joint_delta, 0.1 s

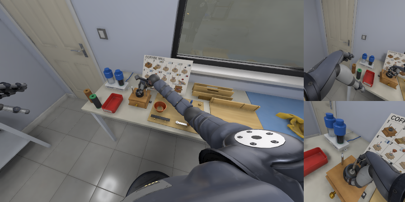R joints 41 21 -28 71 32 -58 40, 708 -184 114, 10 41 -91, 97 -23 0, 32, tips 14 14 124, 15 77 125, 6 45 62, -10 43 56, -22 42 50. L joints 21 55 9 115 79 -62 39, 542 296 401, 28 -70 -65, -95 -12 -28, 96, tips 15 12 123, 21 -106 124, 4 -106 125, -13 -107 122, -28 -104 102. Torso joints 784. Base. Head -24 49. Camera 122 -32 672, 60 -27 -75, -41 -91 0

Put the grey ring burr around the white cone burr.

R498499500496500505498484t501515498i502485497m500500500r500499500l501500500 L500500500500500500500500 B500500500
